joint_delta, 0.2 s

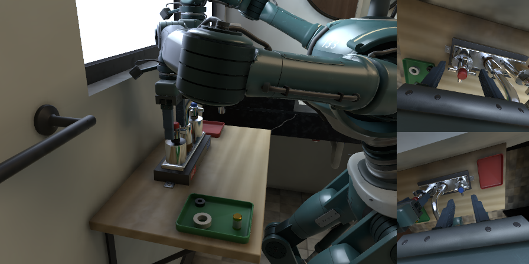R joints 116 18 -93 84 -66 97 -113, 455 -35 247, 1 1 -100, 1 -100 -1, 36. L joints 101 38 -94 103 -80 92 -115, 446 143 130, -1 0 -100, 1 -100 0, 72. Torso joints 344. Base. Camera 229 762 392, 23 -89 -38, -97 -26 1

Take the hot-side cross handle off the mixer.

L495502490504492487500500 B500500500
